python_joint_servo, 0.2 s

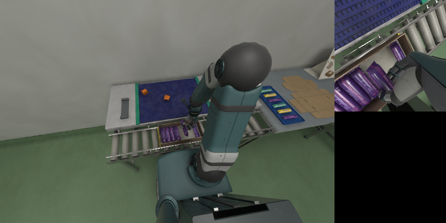R joints 7 18 139 35 68, 330 4 923, -32 60 -73, 8 -76 -65, 29, tips 15 23 124, 21 67 125, 4 68 125. Torso joints 670. Base. Head -7 56. Camera 10 165 1610, 56 -7 -83, -12 -99 0
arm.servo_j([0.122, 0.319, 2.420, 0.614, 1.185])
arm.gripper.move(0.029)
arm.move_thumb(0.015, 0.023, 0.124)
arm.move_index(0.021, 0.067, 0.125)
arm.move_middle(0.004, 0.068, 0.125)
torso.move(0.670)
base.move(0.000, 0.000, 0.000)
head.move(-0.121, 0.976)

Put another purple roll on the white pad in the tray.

arm.servo_j([0.123, 0.365, 2.447, 0.506, 1.201])
arm.gripper.move(0.014)
arm.move_thumb(0.016, 0.038, 0.121)
arm.move_index(0.020, 0.056, 0.122)
arm.move_middle(0.004, 0.063, 0.123)
